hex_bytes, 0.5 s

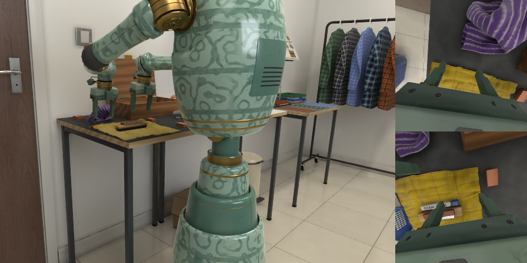R -251 218 1389, -13 99 10, 65 1 76, 80. L -408 245 1352, -8 99 8, 67 -1 74, 70. Base. Camera 1094, 1 22 98, 100 -4 0

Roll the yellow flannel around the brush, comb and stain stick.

B4D8279797F97797FF70B7E96AB7FC814856807876800800800
